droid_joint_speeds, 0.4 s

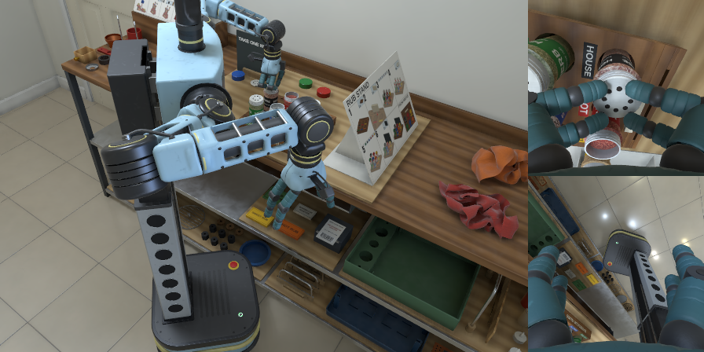R joints 63 129 -46 134 -62 94 -6, 239 -423 313, 0 0 -100, -95 -31 0, 112, tips 19 -66 131, 19 66 131, -19 66 131, -19 -66 131. L joints 74 95 -87 134 -99 80 98, 323 343 136, 1 1 -100, 53 85 2, 14, tips 19 15 107, 19 -15 107, -19 -15 107, -19 15 107. Torso joints 784. Base. Camera 46 -1021 966, 14 73 -67, 99 -17 2

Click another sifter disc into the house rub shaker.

[0.01, 0.01, -0.01, 0.00, 0.00, 0.00, -0.01, 0.00, 0.000, 0.000, 0.000, 0.000, 0.000, 0.000, 0.000, 0.000, 0.000, 0.000, 0.000, 0.000, 0.02, 0.02, 0.03, 0.02, 0.04, 0.04, 0.00, 0.85, 0.000, 0.002, 0.006, 0.000, -0.001, 0.008, 0.000, -0.001, 0.003, 0.000, 0.000, 0.002, -0.001, 0.000, 0.000, 0.000]
